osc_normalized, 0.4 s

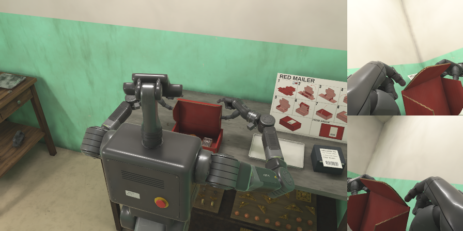R 553 -112 1047, 13 87 -47, 41 39 83, 41, tips 14 8 125, 15 85 125, 6 44 75, -10 40 66, -21 39 60. L 550 110 1047, 15 -87 -47, -42 37 -83, 42, tips 14 -7 124, 15 -86 125, 6 -44 74, -10 -40 66, -21 -39 60. Base. Camera -688 -330 1944, 75 28 -60, 33 -94 -3

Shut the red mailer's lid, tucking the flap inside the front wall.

[-0.002, 0.018, -0.012, 0.134, 0.026, -0.029, 0.15, 0.005, 0.007, -0.001, 0.000, 0.000, 0.000, 0.000, 0.000, 0.000, 0.000, 0.000, 0.000, 0.000, 0.000, 0.000, -0.007, -0.013, -0.010, -0.135, 0.021, 0.034, 0.16, 0.000, 0.000, 0.000, 0.000, 0.000, 0.000, 0.000, 0.000, 0.000, 0.000, 0.000, 0.000, 0.000, 0.000, 0.000, 0.000, 0.000, 0.000]
